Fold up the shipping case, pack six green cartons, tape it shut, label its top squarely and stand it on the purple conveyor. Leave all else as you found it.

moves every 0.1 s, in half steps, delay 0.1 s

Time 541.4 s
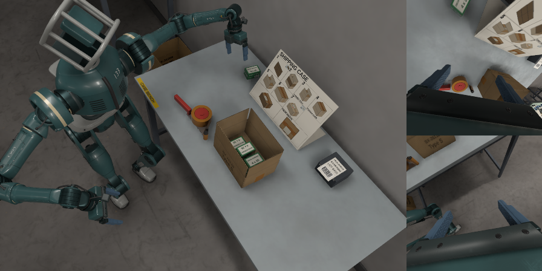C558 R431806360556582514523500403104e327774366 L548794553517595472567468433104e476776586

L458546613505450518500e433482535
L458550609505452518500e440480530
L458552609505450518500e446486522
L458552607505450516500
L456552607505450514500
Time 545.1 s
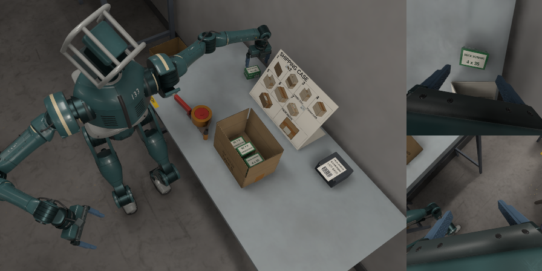C558 R415806337557582496492500400104e318774375 L582835578500600501595500532104e511775553

hold
hold
hold
hold
hold
L498532506
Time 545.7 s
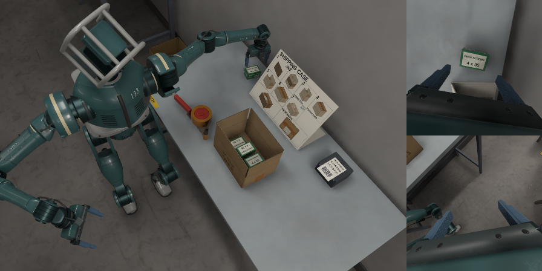C558 R415806338557582496492500400104e318774375 L581835579500600500595500533104e511775554

L493562512
L495572512
L498568506
L500556502
L500544500
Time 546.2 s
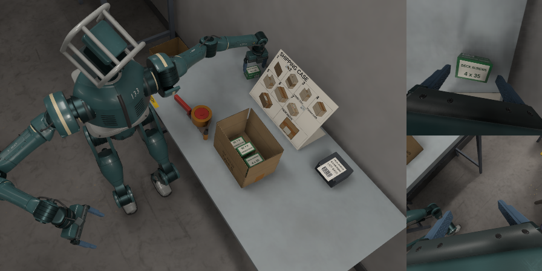C558 R415806338557582496492500400104e319774375 L580849581500600500595500533104e513780550

L500524500
hold
hold
L500500500500500500466
hold
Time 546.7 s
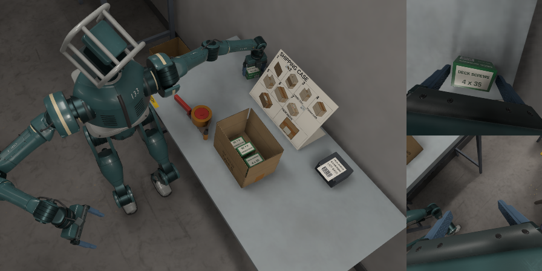C558 R415806338557582496492500400104e319774375 L580855581500600500595500533104e515783548

L500500500
hold
hold
hold
L500496500
L500474500
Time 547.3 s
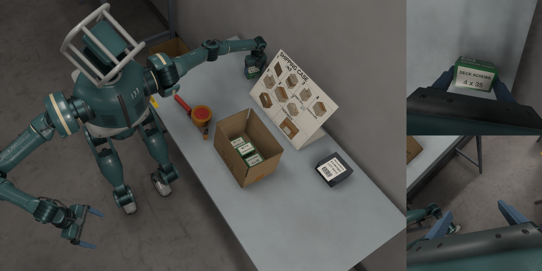C558 R415806338557582496492500400104e319774375 L580855582500600500595500533080e515783548

L500448500
L500430500e482474521
L500426500
L500452500
hold
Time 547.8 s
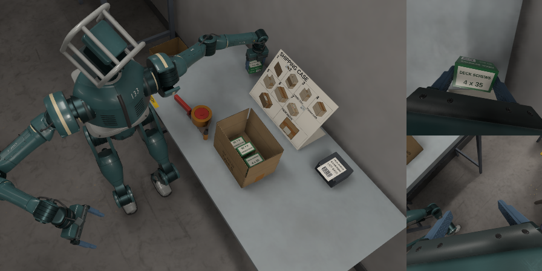C558 R415806338557582496492500400104e318774375 L580841582500600500595499533080e512777553

hold
hold
hold
hold
L498500500
L496500502
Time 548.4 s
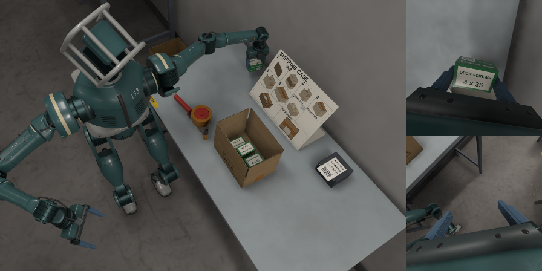C558 R415806338557582496492500400104e318774375 L580840582500600500595500533080e511776553

L498498502
hold
hold
hold
L492468467500526500500
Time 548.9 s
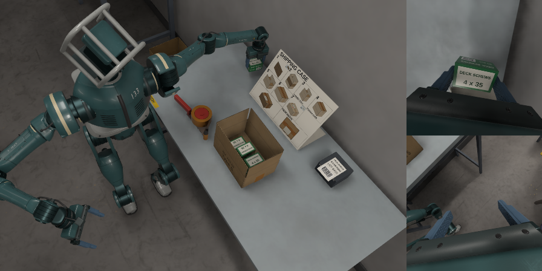C558 R415806338557582496492500400104e318774375 L580840582500600500595500533080e511776553

L485436433498554500500
L482420420500566500500e454480529
L482422420500566502500e469484518
L484424423498566502500
L484424423498566502500
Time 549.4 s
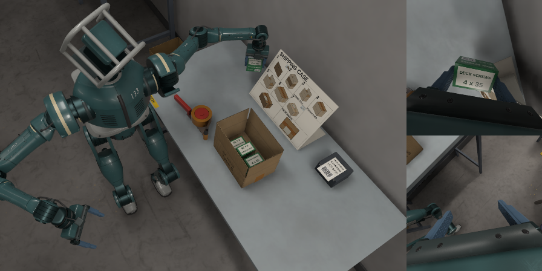C558 R415806338557582496492500400104e318774375 L575820562500600500597500476080e501771560

L484422421498566500500
L484422421500566500500e496458506
L482428418500566500500e498440506
L482436414498568500500e500438500
L481456406498568500500e506456496
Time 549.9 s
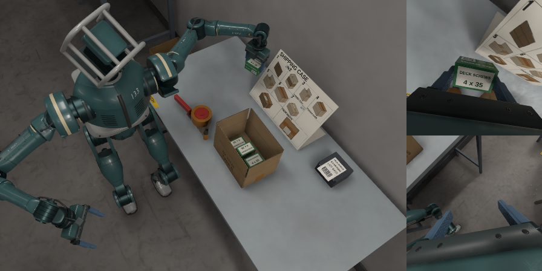C558 R415806338557582496492500400104e319774375 L570801540500600501565500424080e499759561

L479476400498566500500
L478488394500566502500e521482490
L478494392500566502500e527476486
L478498390498566500500e535492483
L478498390498566500500
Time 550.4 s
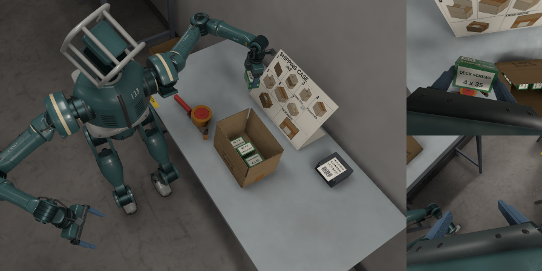C558 R415806338557582496492500400104e319774375 L564798515500600501514501401080e504753559

L478498392500566500500
L476498390500566500500
L476498390498564500500
L476500392498564500500
L478500392500566500500
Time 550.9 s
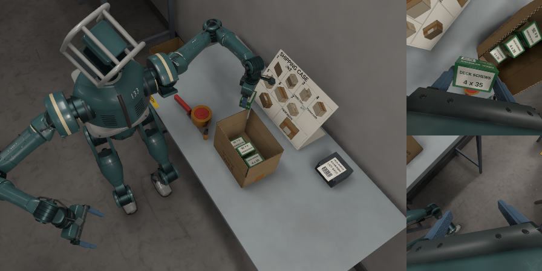C558 R415806338557582496492500400104e319774375 L557798482500600500448500415080e521755547

L478498392500564500500
L477498398500560500500
L479498410498554500500
L488498447500532500500
L497498482500510500500
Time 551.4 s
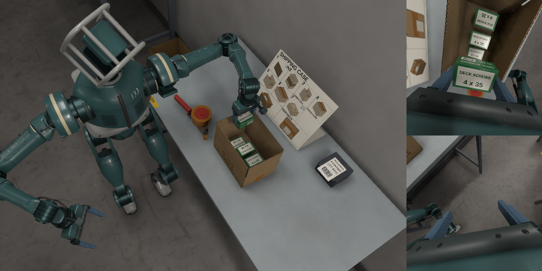C558 R415806338557582496492500400104e318774375 L551798459500600500414500450080e534758532

hold
hold
L500536498500500500500
L500574496
L500588498
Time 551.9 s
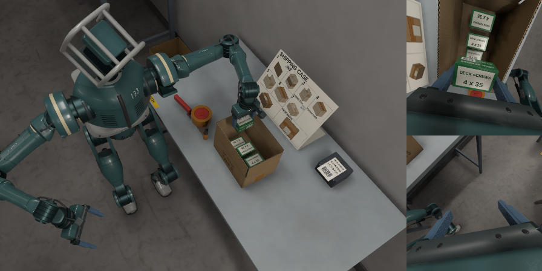C558 R415806338557582496492500400104e319774375 L551803458500600500413500451080e536758530

L500584500
L500584500
L500584500
L502582500
L500578500
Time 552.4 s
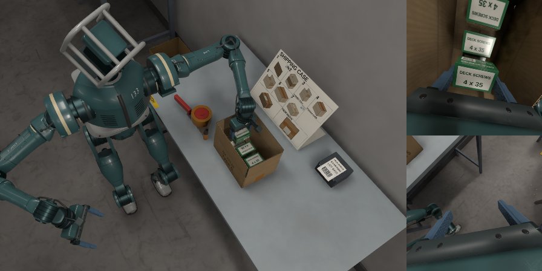C558 R415806338557582496492500400104e318774375 L551829458500600500413500451080e536759529

L498564500
L500548500
L500534500
L500524500
L500512500500502500500
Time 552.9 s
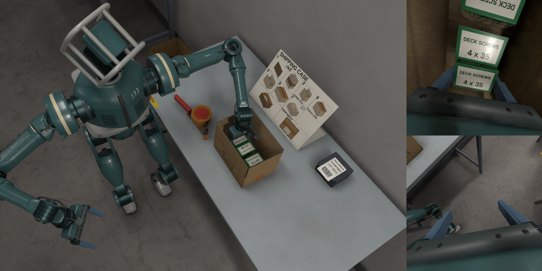C558 R415806338557582496492500400104e318774375 L551842457500600500413500451080e538761527

hold
hold
R545494517511518513500 L500504502500500500514
R588488535522538526500 L500496502
R607484542524546532500 L502452500
R603484544522548532500 L502402500
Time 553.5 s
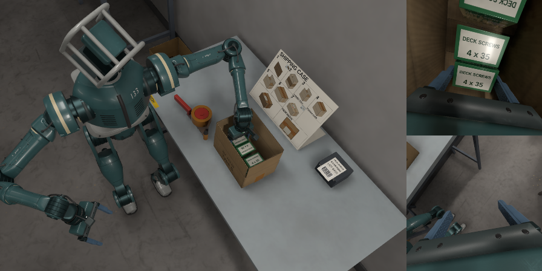C558 R424804341549587496479507403104e329778368 L551842458500600500413500451092e538761527

R601482544520548530500 L498378500
R603482544518548529500 L498378500e493494514
R603482544514550531500e650442477 L498380498500498502500e498504504
R603482544512550531500e641408490 L497384492500494506500
R601478544510550531500e638394508 L488416467495478520500
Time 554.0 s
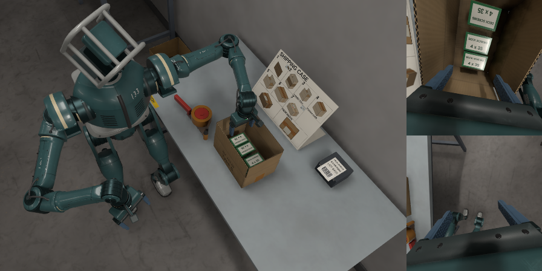C558 R455799354517599497432509428104e379768354 L551809457500600499413499450094e536758530

R593482541510548529500e630412528 L482456443492458533460e516508475
R560488525505530516500e580450524 L479478428491450539460e526510450
R521496510502510504500 L478482424493450540460
L476482424495452542460
L477480426495452544460
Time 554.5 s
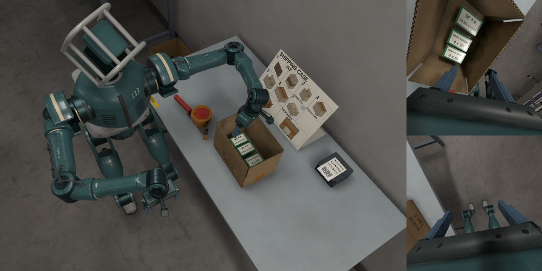C558 R471796360499600500414499450104e398756359 L546798441471595487444472422066e542761517

L481482428499452544500
L481482428503454544500
L479482426504458548500
L479482428506460551500
L481480428510462551500
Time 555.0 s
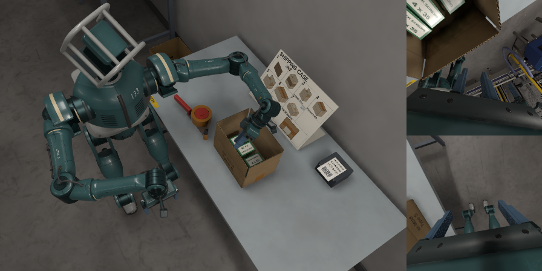C558 R471796360500600500414500449104e397756358 L540793421442576470497461408031e545764505

L481480428512464551500
L481480428514468553500
L483478429516470555500
L483478431516472555500
L485480435516474551500
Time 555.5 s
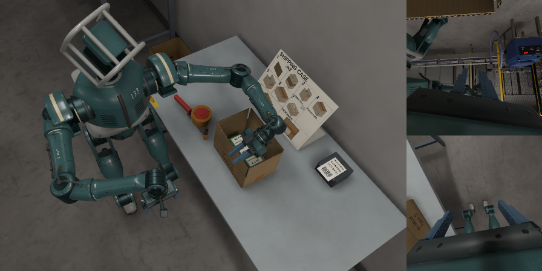C558 R471796360500600500414500449104e397756358 L536788403424550459537482409031e547768494

L491486459510484531500
L497496488503494510500
L500498500
hold
hold
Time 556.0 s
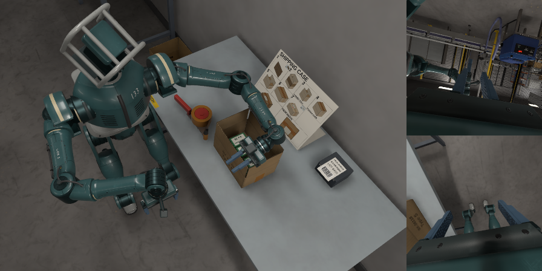C558 R471796360500600500414500449104e397756358 L533785395419534452551501414031e546770488

B501498504
B503495510
B506492516
B509489523
B511486530
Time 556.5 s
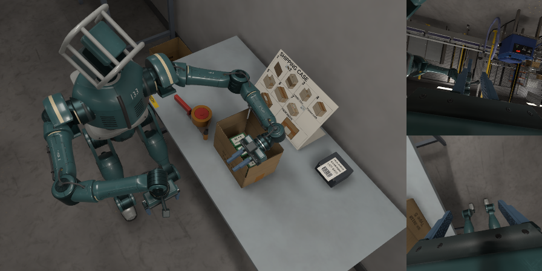C558 R474796360500600500416500446104e401756354 L535785396421534450554500416031e544770491

B514484536
L500500500 B516481542
B519478548
B521476553
B523474559
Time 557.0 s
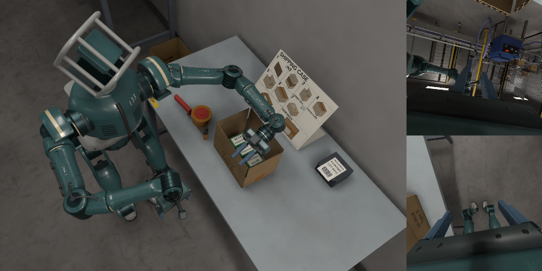C558 R485796358500600500424500435104e413756343 L540785402428534439565500424031e537770497

B524472563
B526469568
B528468571
B530467574
B531466577
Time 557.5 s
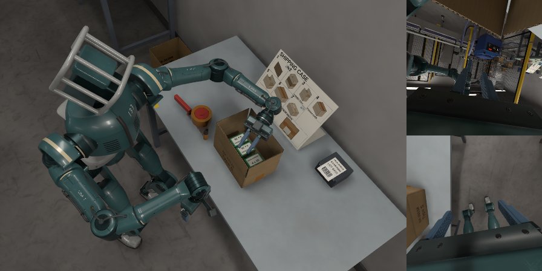C558 R507796358500600500444500417104e445756324 L549785416447534422583500444031e518770508

B532465580
B532464581
B532463582
B533463583
B534463584
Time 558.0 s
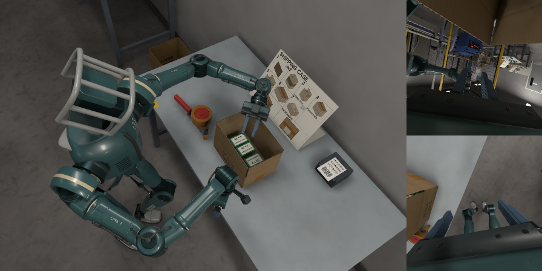C558 R531796367500600500472500404104e483756315 L553785434473534410596500472031e496770512

B533464582
B532464581
B532465580
B531466577
B529467575
